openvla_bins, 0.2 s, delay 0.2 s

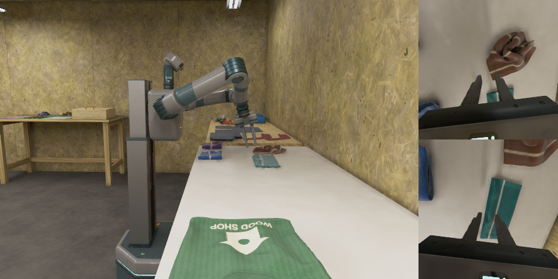R 243 27 1742, 25 96 15, 97 -25 -6, 38. L 266 -8 1969, 25 96 15, 97 -25 -5, 38. Base. Camera 1206, 0 -99 -16

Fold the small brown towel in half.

128 128 128 128 128 128 76 128 128 128 128 128 128 75 128 144 128
